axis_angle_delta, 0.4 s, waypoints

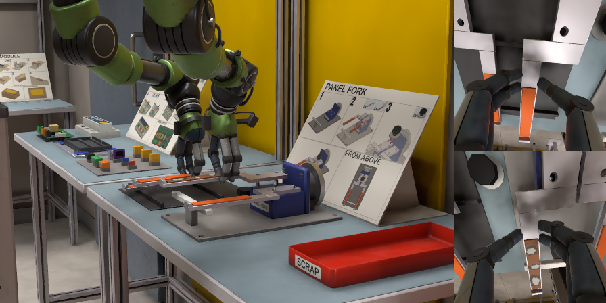R 480 210 90, 0 -4 -100, -7 -100 4, 20, tips 0 -18 144, 12 18 146, -12 18 146. L 492 385 56, 1 4 -100, -7 -100 -5, 20, tips 0 18 144, 12 -19 146, -12 -18 146. Base. Camera -311 -1164 439, 50 85 -18, 86 -51 -1

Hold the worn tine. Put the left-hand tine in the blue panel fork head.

right position: 0.0 0.1 0.8; rotation: -0.88 0.45 -0.13 0.1; gripper: 0.5; thumb: 0.0 1.4 -0.5; index: 0.0 -1.2 -0.4; middle: 0.0 -1.2 -0.4
left position: 0.0 0.0 1.0; rotation: -0.48 0.88 0.03 0.1; gripper: 0.5; thumb: 0.0 -1.4 -0.5; index: 0.0 1.0 -0.3; middle: 0.0 1.1 -0.4
base: 0.0 0.0 0.0
